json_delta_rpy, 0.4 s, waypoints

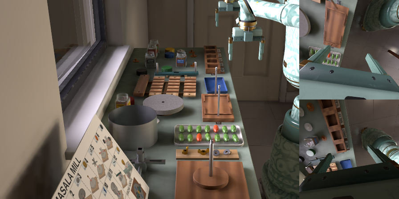R 397 -301 250, 0 1 -100, -100 1 0, 110. L 396 296 251, 1 0 -100, -100 -1 -1, 110. Base. Camera 675 1924 774, 7 -91 -40, -100 -6 -4

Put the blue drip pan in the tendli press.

{"right": {"position": {"x": 0.0, "y": 0.4, "z": 0.2}}, "left": {"position": {"x": 0.1, "y": 0.4, "z": -0.1}}, "base": {"forward": 50.5, "left": -26.4, "turn_left": 2.0}}
